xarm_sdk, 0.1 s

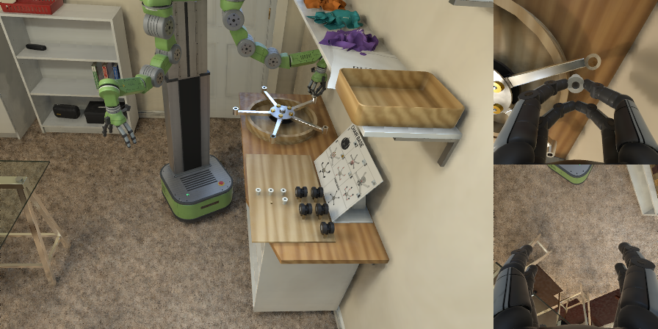R 326 -511 975, 0 0 -100, 86 52 0, 126, tips 18 -74 147, 18 74 147, -18 74 147, -18 -74 147. L 300 687 928, 0 -2 -100, 13 99 -2, 18, tips 19 16 146, 18 -17 146, -18 -6 142, -18 5 142. Base. Camera 1717 -709 1978, -63 42 -65, 50 86 7
right.set_servo_cartesian([325.5, -510.6, 975.4, -180.0, -0.1, 121.2])
right.set_gripper_position(850)
right.move_thumb(18.4, -73.8, 146.7)
right.move_index(18.4, 73.7, 146.7)
right.move_middle(-18.4, 73.7, 146.7)
right.move_ring(-18.4, -73.7, 146.7)
left.set_servo_cartesian([300.0, 686.9, 928.3, -179.0, 0.1, 172.4])
left.set_gripper_position(120)
left.move_thumb(18.8, 16.5, 146.1)
left.move_index(18.4, -17.4, 146.4)
left.move_middle(-18.4, -5.8, 141.6)
left.move_ring(-18.4, 5.0, 141.8)
base.move(0.0, 0.0, 0.0)

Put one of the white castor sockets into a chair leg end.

right.set_servo_cartesian([325.6, -510.0, 975.7, -180.0, -0.1, 121.2])
left.set_servo_cartesian([285.5, 717.8, 917.7, -179.8, -0.1, 173.2])
left.set_gripper_position(23)
left.move_thumb(18.7, -2.6, 138.0)
left.move_index(18.4, 10.0, 134.1)
left.move_middle(-18.4, 8.0, 134.7)
left.move_ring(-18.4, -9.0, 134.7)
base.move(0.0, 0.1, 0.0)
